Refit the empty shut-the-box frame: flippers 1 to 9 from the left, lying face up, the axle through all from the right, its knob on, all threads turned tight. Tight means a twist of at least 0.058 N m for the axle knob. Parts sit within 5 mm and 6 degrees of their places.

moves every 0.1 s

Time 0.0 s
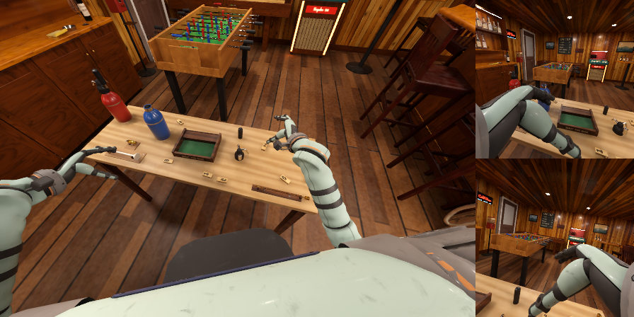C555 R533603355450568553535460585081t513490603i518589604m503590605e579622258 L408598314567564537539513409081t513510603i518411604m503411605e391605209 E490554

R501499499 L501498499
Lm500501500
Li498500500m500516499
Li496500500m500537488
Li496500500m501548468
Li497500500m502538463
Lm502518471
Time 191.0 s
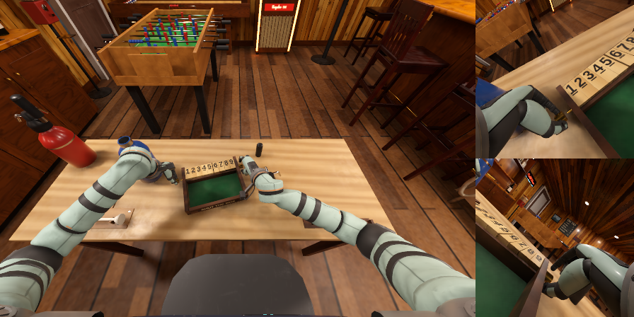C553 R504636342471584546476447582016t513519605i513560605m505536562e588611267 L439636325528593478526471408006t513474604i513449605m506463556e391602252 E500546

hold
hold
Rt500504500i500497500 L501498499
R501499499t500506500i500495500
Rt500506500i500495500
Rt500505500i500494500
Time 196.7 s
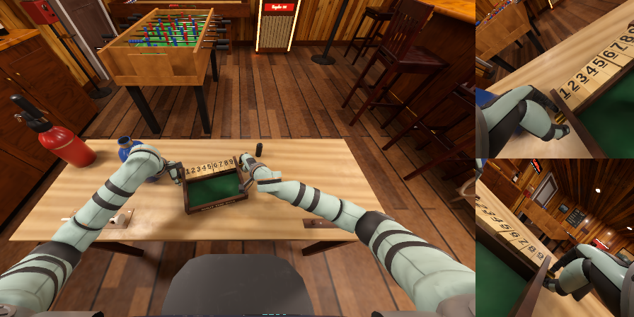C553 R504636343473589537475456586004t513527604i513551605m506538552e588606274 L443636326523594473526468409016t512481605i513441605m506464560e397606255 E500546

R500500496515499504500 L501498500490500498500m500500502
R500500497507500502500t503512496 L500498499495500499500m500500502
L500499499m500500501
hold
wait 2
Rt501513496i502487495 Lt500495500i500506500
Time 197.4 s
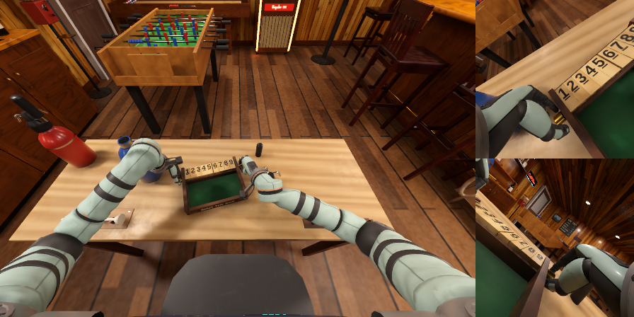C553 R504636342471584545476448582004t514528604i513551605m506538552e588610268 L443636326524591467525461412016t513481604i512441605m505464562e397604259 E500546

R501499500501500500500
L500498498i500506500
R501498499499500500500 L500499498501500500500t500496500i501506500
R500498499495500499500 L500499498504499501500t500496500i501506500
R500498501490500497500 L501498498508499502500i500501499
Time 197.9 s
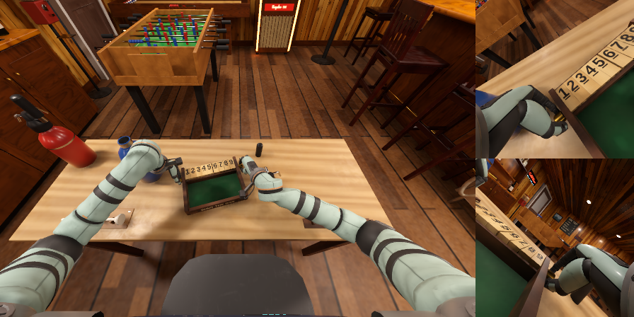C553 R504636342471586543476450583004t513527604i513550605m506538552e588609269 L443636326524592470526464411007t513475605i513447606m505464562e397605257 E500546

R500497503481500494500e498480528 L501498497515500504500t500498499i500505498
R500497504472500492500 L501498496521500506500t501493498i501510497m500500499
R499497505465500490500 L501498495526500508500t501488496i502515495m500500497
R499497505461500489500 L501499494530500509500t501487496
R499498505459500488500 L501499494531500509500t500486496m500500497
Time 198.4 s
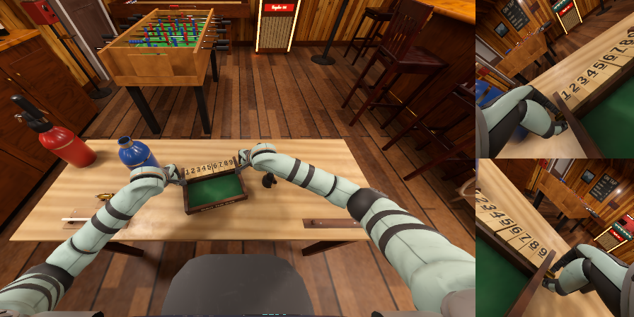C553 R504637344487599491472505596004t513527604i513550605m506538552e581596288 L443636325512599510528506404006t513475604i513449605m505464560e396610242 E500546

R498499505459500488500 L501500494530500508500m500500497e497504466
R499499504465500490500 L501501495527500507500e498502473
R499499503472500492500 L502500496522500506500m500500497
R500498502482500495500 L502500496514500504500
R500498500491500498500 L501500497507500502500t501490497i502510497
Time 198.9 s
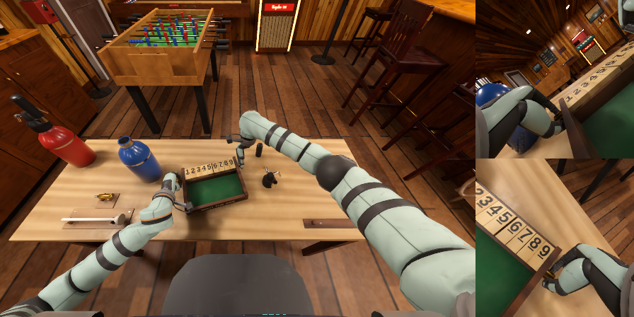C553 R504637344503578437477562575004t513527604i513550605m506538552e560582300 L443636324500586551525550417005t513474604i513449605m505463556e397612228 E500546

Lt500497499i500504499m500500501
R501498498503500501500 L500498500499500500500t500501500i500499500
R501497497513500503500 L500498501492500498500t500502500i500499500
R502497497522501506500 L500498502484500495500t500502500i500498500
R503497495531501509500 L500497503476500493500t500502500i500498500e498496526
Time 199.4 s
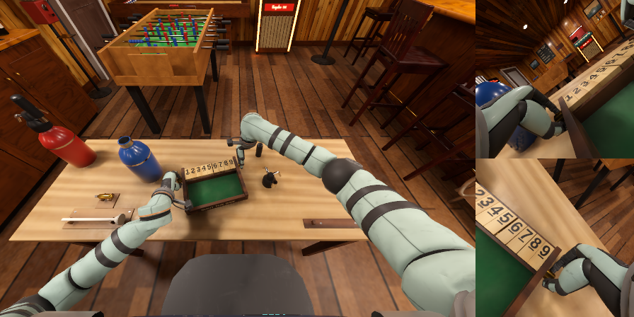C553 R503637344499587450475548584004t513527604i513550605m506538552e567585298 L443637325503591542526540412009t513476604i513447606m505463557e397612231 E500546

R504497493538500511500 L500497504470500492500t500505500i500494500m500500501
R503498492542500512500 L500497504468500491500m500500502
R502499492543500513500 L500498503467501491500t500497500i500504500m500500505e506494541
R501499493539500512500 L500498503470501491500t500494500i500506500
R501500494533500510500 L500498503474500492500t500494500
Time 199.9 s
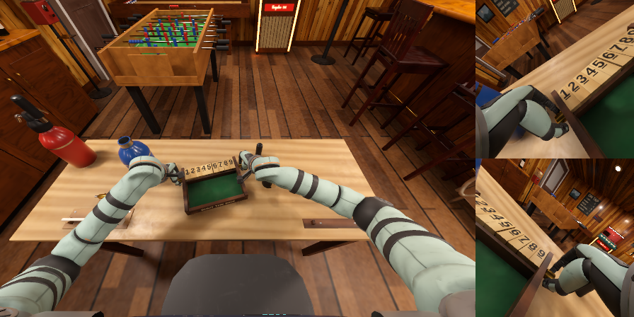C553 R504636343477595522473472592004t513527604i513550605m506538552e587603279 L442637326519597486528481406010t513477604i513446606m506464561e398609250 E500546

R501500494524499507500 L500498501481500495500t500498500i501507499
R500500496515499504500 L501498500489500497500t500499500i500504499
R500500498508500502500 L501499499495500498500t500494498i501508497m500500499
R501499498502501500500 L500499498499500500500t501489497i502511496m500500497
R501498500496500498500 L501498498504500501500t501492498i501507498
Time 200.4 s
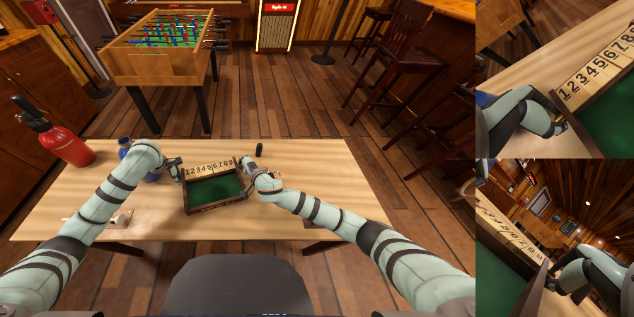C553 R504636342470584545476448582004t513527604i513550605m506538552e588610268 L443636326525591467526461412006t513475604i513450605m506463562e399606258 E500546

R500498501490500497500e500488518 L501498498508500502500t501495499i501505499m500500497
R500497503481501495500 L501498497515500504500t500495499m500500497
R500497504472500492500 L501498496521500506500
R499497505465500490500 L501498495526500508500t500494498i501506498m500500497
R499497506461500489500 L501499494530500509500t500493498i501508497
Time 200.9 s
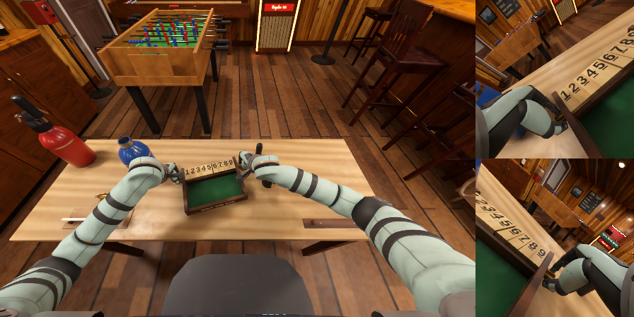C553 R503637343482598506472489595004t513527604i513550605m506538552e584599284 L443636326516599498528494404006t513475604i513449606m506463557e398610246 E500546

R499498505459500488500 L501500494531500509500t500491498i501509497m500500498
R498498505459500488500 L501500494531500508500t500490497i501510496m500500498e496503465
R499499505465500490500 L501500495527500507500t500489497i502511496m500500498e498502472
R499499503472500492500 L502501495522500506500t500487496i502512496e501502479
R500498501482500495500 L502500496514500504500m500499498e502501486
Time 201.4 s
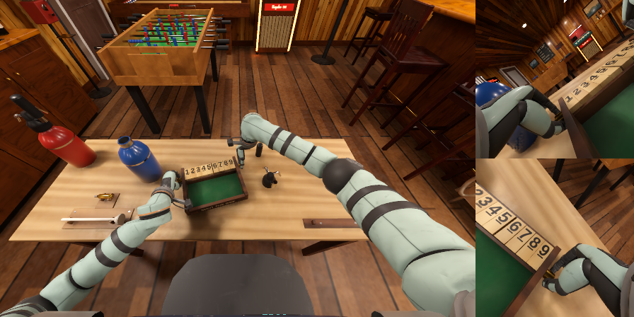C553 R503637344500584446476553582004t513527604i513550605m506538552e563583300 L443636325502589545526543413005t514475604i513450605m506463554e398612229 E500546

R500498500491500498500 L501500498507501502500t500490497i501509497m500499499
R501498499 Lt500497499i500504499m500500501
R501498499503500501500 L501499499498500500500t500501500i500500499m500501501
R501497498512500503500 L500498500491499498500t500502500i500499499
R502497497521500505500 L500497502484500495500t500503500i500499499
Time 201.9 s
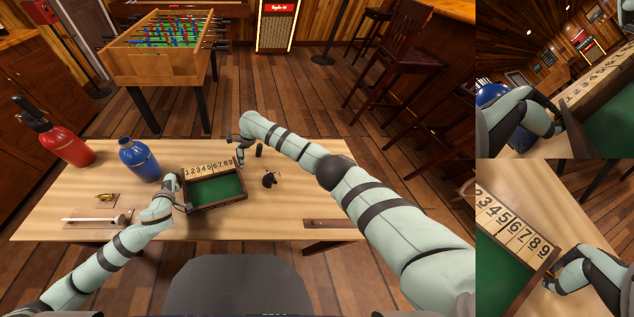C553 R503637344501581442477557579004t513527604i513550605m506538552e563583300 L443637325501588548525546415007t513475604i513448605m506463554e398613228 E500546

R503497495531500509500 L500497503477500493500t500503500i500498500e499498526
R503497493539500511500 L499497504471500492500t500505500i500494501m500500501
R503498492542500512500 L500497504468500491500t500505500i500494501m500500503
R503499492543500513500 L501498504467500491500e508496542
R502499492539500512500 L500498503469501492500t500501500m500500505
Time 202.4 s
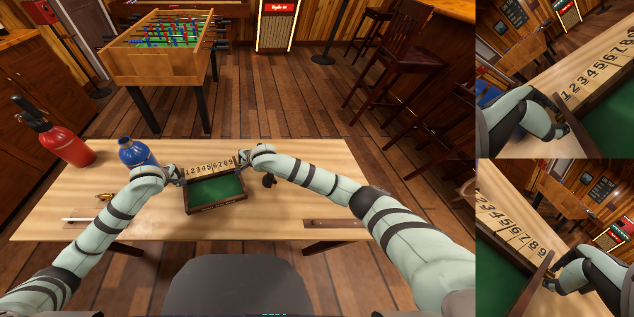C553 R504636344485599501472495596004t513527604i513550605m506538552e585598284 L443637325515599503529499404015t513481604i513443605m506463556e400611246 E500546

R501500493534500510500 L500498502474501492500i500499500m499500505
R501500495525499507500 L501498501482500494500m499500505
R500500496515499504500 L500498500489500497500m500500502
R500499497507500502500 L500499499495500499500m500500502
hold
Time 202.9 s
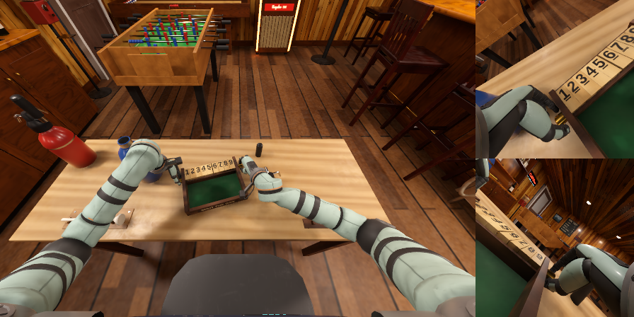C553 R503636342471584545475448582004t513527604i513550605m506538552e588609269 L443636326525591468526462411016t513481604i513441606m505464561e401608257 E500546

hold
L500498499500500500500
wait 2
Lt500498500i500503500
L500498497t500496500i500506500
hold
